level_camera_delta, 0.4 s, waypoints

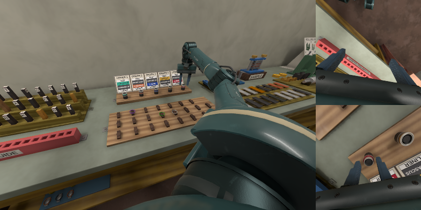R 175 286 663, -1 100 0, -100 -1 6, 38. L -426 125 36, 0 100 0, -67 0 -74, 110. Base. Head -48 35. Camera 333, 0 57 82, 100 0 0

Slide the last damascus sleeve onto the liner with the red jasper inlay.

R553484373 L500500500 B500500500
